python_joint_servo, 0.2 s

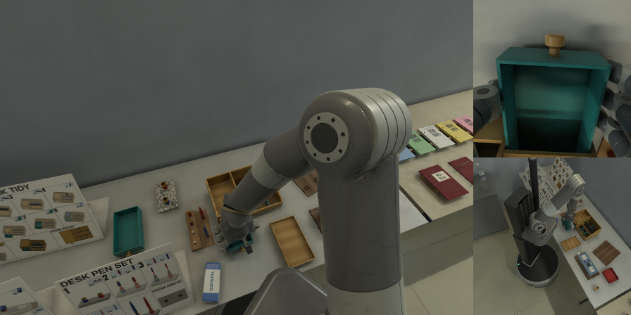R joints -46 38 25 133 -60 22 -35, 192 350 44, 1 0 -100, -85 52 0, 92, tips 0 -59 176, 30 57 178, 0 57 178, -30 56 178. Torso joints 775. Base. Head 38 53. Camera -2 203 876, 47 37 -80, 61 -79 0
arm.servo_j([-0.801, 0.658, 0.438, 2.329, -1.050, 0.382, -0.609])
arm.gripper.move(0.092)
arm.move_thumb(0.000, -0.059, 0.176)
arm.move_index(0.030, 0.057, 0.178)
arm.move_middle(0.000, 0.057, 0.178)
arm.move_ring(-0.030, 0.056, 0.178)
torso.move(0.775)
base.move(0.000, 0.000, 0.000)
head.move(0.662, 0.926)

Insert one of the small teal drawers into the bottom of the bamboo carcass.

arm.servo_j([-0.780, 0.674, 0.458, 2.290, -1.038, 0.413, -0.653])
arm.gripper.move(0.078)
arm.move_thumb(0.000, -0.034, 0.173)
arm.move_index(0.030, 0.042, 0.177)
arm.move_middle(0.000, 0.042, 0.177)
arm.move_ring(-0.030, 0.043, 0.177)
head.move(0.664, 0.926)
